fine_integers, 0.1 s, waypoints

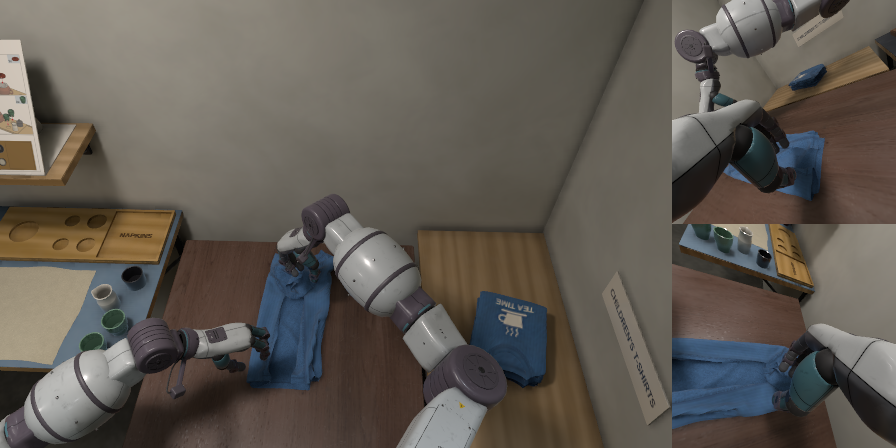R 835 -226 144, -12 -17 -98, 64 74 -21, 37, tips 21 29 153, 30 86 154, 6 86 154. L 623 -87 117, 9 -25 -96, -38 88 -27, 36, tips 21 -30 153, 30 -86 155, 6 -86 154. Base. Camera 55 -253 1218, 66 -5 -75, -10 -100 -2
83503,-22612,14424,-10778,-28743,3140,3655,2134,2939,15310,3004,8623,15417,596,8644,15448,62333,-8658,11723,-6203,30136,-4126,3603,2136,-2970,15291,2998,-8626,15461,601,-8602,15411,0,0,0

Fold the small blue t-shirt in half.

79276,-24283,14752,-12988,-28224,1308,3633,2128,2950,15310,3007,8618,15419,621,8604,15459,62521,-7745,12248,-9447,29503,-2095,3622,2116,-2891,15247,2979,-8736,15398,603,-8597,15415,0,3,0
